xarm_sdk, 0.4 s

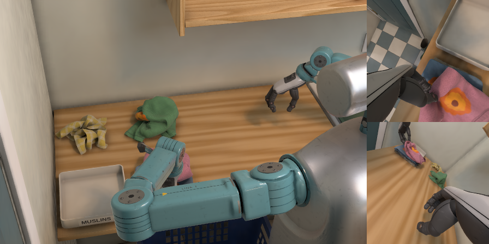R 562 -148 113, 0 0 -100, 47 88 0, 36, tips 15 21 124, 21 72 125, 4 72 125. L 432 322 81, 66 -42 -63, 53 -33 78, 0, tips 19 -33 126, 21 -50 125, 7 -48 125. Base. Camera -586 760 1234, 69 -33 -64, -42 -91 1
right.set_servo_cartesian([562.2, -148.2, 112.7, -179.9, 0.1, 151.9])
right.set_gripper_position(317)
right.move_thumb(14.8, 21.4, 124.0)
right.move_index(20.9, 72.1, 125.2)
right.move_middle(4.4, 72.4, 124.9)
left.set_servo_cartesian([432.0, 322.4, 80.7, 128.8, 0.3, 57.9])
left.set_gripper_position(4)
left.move_thumb(18.9, -33.3, 125.5)
left.move_index(21.0, -49.7, 125.5)
left.move_middle(6.8, -47.8, 124.5)
base.move(0.0, 0.0, 0.0)

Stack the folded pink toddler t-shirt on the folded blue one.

right.set_servo_cartesian([562.3, -148.2, 112.6, -179.9, 0.1, 151.9])
right.set_gripper_position(319)
right.move_thumb(14.9, 21.2, 124.0)
right.move_index(20.9, 72.2, 125.2)
right.move_middle(4.4, 72.5, 124.9)
left.set_servo_cartesian([421.2, 325.2, 67.9, 128.2, 0.1, 57.8])
left.set_gripper_position(0)
left.move_thumb(19.2, -71.3, 107.4)
left.move_index(18.3, -25.8, 113.5)
left.move_middle(5.0, -39.2, 119.4)
base.move(0.0, -0.1, 0.0)
